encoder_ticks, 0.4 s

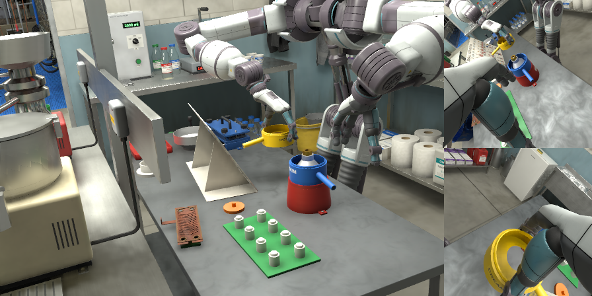R joints 97 28 -109 130 76 -40 -7, 325 116 181, 0 0 -100, -33 94 0, 119, tips 20 -21 149, 30 127 154, 6 119 155. L joints 117 93 -109 85 125 -97 -108, 425 682 305, 0 0 -100, 17 99 0, 119, tips 21 22 147, 30 -137 149, 5 -138 150. Torso joints 542. Base. Camera 1121 1533 716, -35 -88 -34, -91 40 -9
3146,2370,803,3525,2907,1597,1964,119,20,-21,149,30,127,154,6,119,155,3376,3110,810,3009,3469,949,820,119,21,22,147,30,-137,149,5,-138,150,542,0,0,2048

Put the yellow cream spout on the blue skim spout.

3094,2325,878,3540,2695,1496,2306,109,21,10,157,29,111,158,7,113,156,3376,3110,810,3009,3470,949,820,119,21,22,148,30,-137,149,6,-138,150,542,0,0,2048
